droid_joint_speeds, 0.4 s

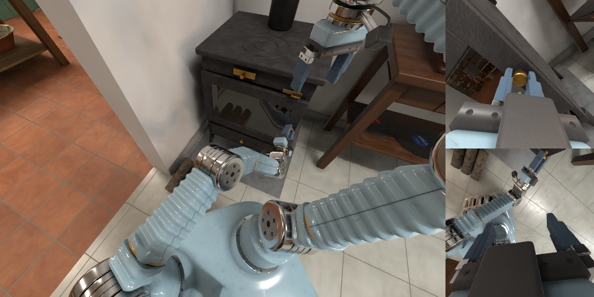R joints 21 -14 14 90 -17 101 -10, 317 -362 815, 0 0 -100, 0 -100 0, 94. L joints -57 91 11 70 16 -59 -86, 424 -485 465, 68 -73 1, -41 -39 -82, 27. Torso joints 175. Camera 39 -26 1067, 53 -19 -83, -33 -94 0

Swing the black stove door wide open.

[0.00, 0.00, 0.00, 0.00, 0.00, 0.00, 0.00, 0.00, 0.15, -0.35, -0.09, 0.93, -0.61, -0.40, 0.42, 1.00, 0.000]
